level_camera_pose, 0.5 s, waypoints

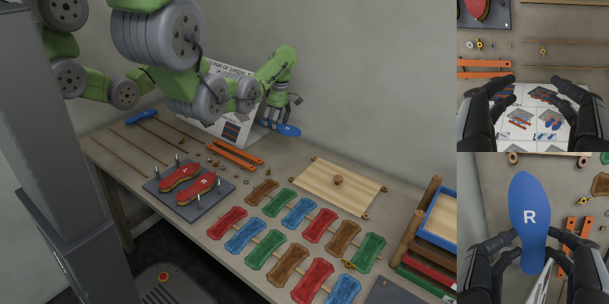R 173 588 979, -1 100 0, -61 0 -79, 43, tips 18 -30 146, 18 29 146, -18 26 145, -18 -26 146. L -146 523 1058, 0 100 0, -75 0 66, 55, tips 18 36 146, 18 -36 146, -18 -36 146, -18 36 146. Base. Camera 709, -1 59 81, 100 1 0
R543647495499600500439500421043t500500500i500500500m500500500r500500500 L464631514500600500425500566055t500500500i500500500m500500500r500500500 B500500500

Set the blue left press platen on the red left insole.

R512650467500600500492500400028t500510498i500486496m500490497r500512497 L429647537500600500425500566056
